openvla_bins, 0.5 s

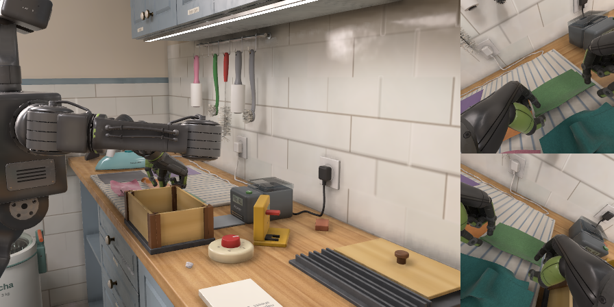R -179 115 1374, -11 92 38, 90 -8 43, 11, tips 15 29 125, 15 65 126, 6 43 74, -10 40 66, -21 39 59. L -234 96 1499, 11 99 -6, -90 7 -43, 8, tips 15 -30 124, 16 -63 125, 6 -43 74, -10 -40 66, -21 -39 59. Base. Camera 406, -1 -99 -17

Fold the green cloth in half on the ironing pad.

90 127 109 135 128 131 0 129 142 124 130 115 124 128 128 125 128 128 126 128 128 126 106 127 101 120 129 122 2 128 125 128 128 132 128 127 127 128 128 128 128 128 128 128 128 128 128
